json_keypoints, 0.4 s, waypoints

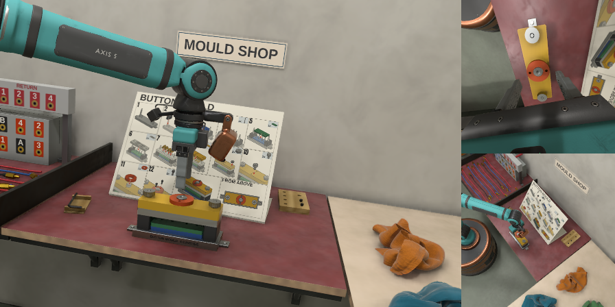R 569 -327 148, 0 0 -100, 91 41 0, 70. Base. Camera -195 -815 444, 87 43 -24, 47 -88 11
{"arm": {"points": [569.2, -326.6, 268.5, 528.1, -344.9, 148.5, 609.9, -308.1, 148.4]}, "base": [0.0, 0.0, 0.000]}

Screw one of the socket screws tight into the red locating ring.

{"arm": {"points": [569.3, -325.5, 268.7, 528.2, -343.9, 148.8, 610.0, -307.2, 148.7]}, "base": [16.2, -44.5, 0.000]}
